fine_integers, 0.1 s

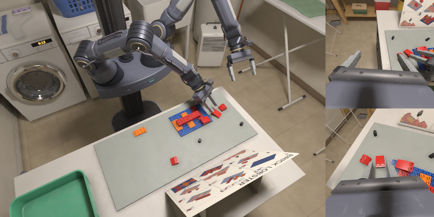R 489 255 907, 65 31 -70, 43 -90 0, 38. L 458 451 1003, 75 -14 -64, -18 -98 0, 110. Base. Camera 909 -254 1748, -52 27 -81, 49 87 -2
48925,25491,90712,-26796,-6032,-11349,3833,45794,45072,100308,27702,-2449,12906,11000,0,0,0

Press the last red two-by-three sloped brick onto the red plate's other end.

49253,25644,90506,-26790,-6035,-11346,4733,45794,45079,100303,27710,-2452,12902,11000,-3,-1,-1
